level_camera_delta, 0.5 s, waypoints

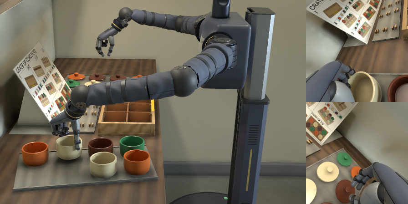R -228 609 2196, -1 100 0, -98 -1 -19, 15, tips 15 32 125, 24 61 125, 6 62 125, -10 40 66, -21 39 60. L -272 689 1359, 0 100 -1, 72 -1 -70, 56, tips 15 1 125, 15 -95 127, 7 -44 68, -10 -41 61, -21 -40 55. Base. Camera 762, 1 37 93, 100 -2 0

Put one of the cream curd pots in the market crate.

R501500501500500500501t500500500i500500500m500500500r500500500l500500500 L531455585500500500485t502479501i501517502m500500496r500499496l500500497 B500500500
